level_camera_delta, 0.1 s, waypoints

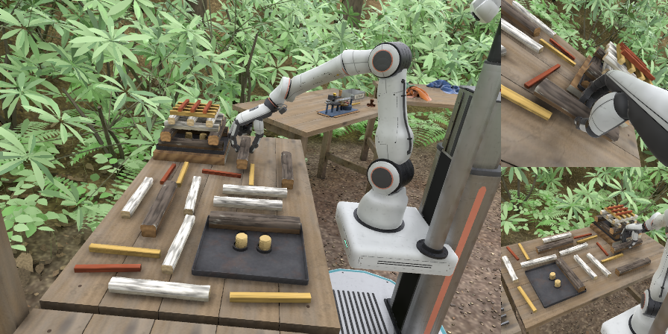R 11 543 1345, -7 100 0, -100 -7 3, 34, tips 22 40 176, 33 96 177, 9 95 177, -14 58 84, -30 58 76. Base. Camera 600, 3 42 91, 100 -6 0

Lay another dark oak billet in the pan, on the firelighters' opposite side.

R502474439500484500486t503529491i499487497m500486496r500501497l500501497 B500500500
